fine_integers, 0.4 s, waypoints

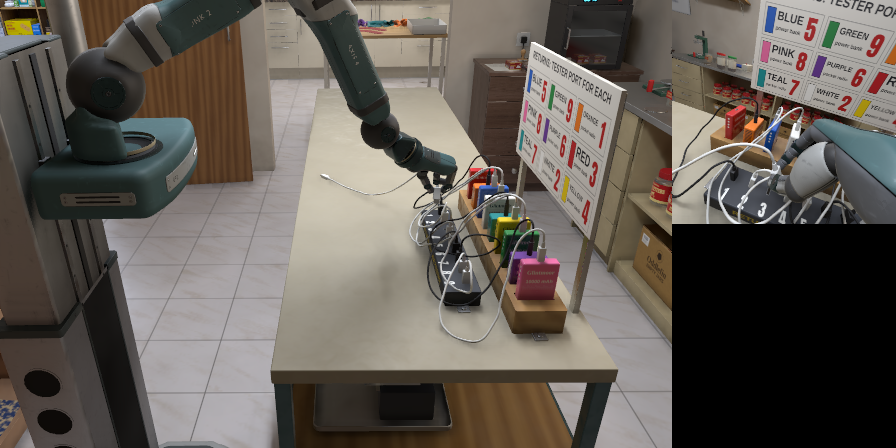R 641 278 141, 12 45 -89, 99 -11 8, 4, tips 16 33 124, 16 59 126, 6 45 63. Base. Camera 421 -872 639, -1 89 -45, 100 0 -1
64098,27826,14150,-20873,-19051,-5892,396,1574,3329,12404,1551,5947,12603,644,4504,6258,0,0,0

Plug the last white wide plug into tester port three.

63598,28326,10650,-20276,-20958,-5807,27,1656,4280,12151,1656,5103,12304,637,4508,6294,13,0,8
